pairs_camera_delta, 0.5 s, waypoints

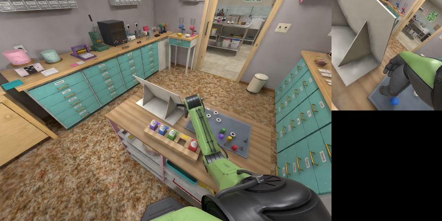R 142 21 747, 0 69 72, 25 -70 67, 36, tips 15 21 125, 24 72 126, 6 72 125, -10 41 65. Base. Head -17 46. Camera 686, 0 -70 -72

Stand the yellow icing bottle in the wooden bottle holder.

position x=+0 y=+0 z=+0 rotation rx=+0.0 ry=-0.2 rz=+0.0 grip=+1 thumb thumb_x=+0 thumb_y=+0 thumb_z=+0 index index_x=+0 index_y=+0 index_z=+0 middle middle_x=+0 middle_y=+0 middle_z=+0 ring ring_x=+0 ring_y=-1 ring_z=+1 | base forward=+0 left=+0 turn_left=-5.0
